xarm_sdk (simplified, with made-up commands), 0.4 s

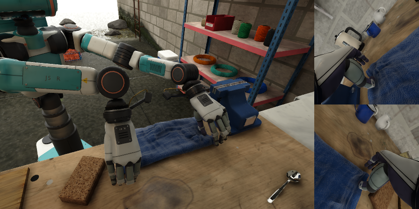R 718 -141 182, -14 -3 -99, 82 -57 -10, 49, tips 15 16 122, 21 80 123, 4 79 123, -13 79 120, -28 80 107. L 863 83 187, 37 -4 -93, -78 53 -33, 50, tips 15 -14 120, 21 -79 123, 4 -79 123, -12 -78 120, -28 -80 107. Camera 915 -318 566, -44 69 -58, 84 55 2
right.set_servo_cartesian([718.3, -141.4, 181.7, -174.4, 6.1, 56.0])
right.set_gripper_position(447)
right.move_thumb(15.1, 15.5, 122.2)
right.move_index(20.8, 79.6, 123.3)
right.move_middle(4.3, 79.3, 122.9)
right.move_ring(-12.7, 78.9, 119.8)
right.move_little(-27.5, 80.3, 106.7)
left.set_servo_cartesian([863.2, 82.7, 186.8, -160.2, 9.4, -121.2])
left.set_gripper_position(455)
left.move_thumb(14.5, -14.4, 120.5)
left.move_index(21.1, -79.4, 122.8)
left.move_middle(3.7, -78.9, 122.9)
left.move_ring(-12.3, -78.5, 119.6)
left.move_little(-27.9, -80.3, 106.7)

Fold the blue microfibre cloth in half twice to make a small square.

right.set_servo_cartesian([718.7, -141.5, 184.0, -174.4, 6.1, 56.0])
right.move_thumb(15.0, 15.1, 122.1)
right.move_index(20.6, 79.5, 123.3)
right.move_middle(4.1, 78.9, 123.2)
right.move_ring(-12.7, 79.5, 119.7)
right.move_little(-27.3, 80.9, 106.7)
left.set_servo_cartesian([862.7, 84.2, 183.8, -160.3, 9.3, -121.1])
left.set_gripper_position(493)
left.move_thumb(16.8, -11.3, 118.8)
left.move_index(20.9, -80.2, 122.5)
left.move_middle(3.8, -79.7, 122.9)
left.move_ring(-12.3, -79.1, 119.6)
left.move_little(-27.7, -80.9, 106.6)
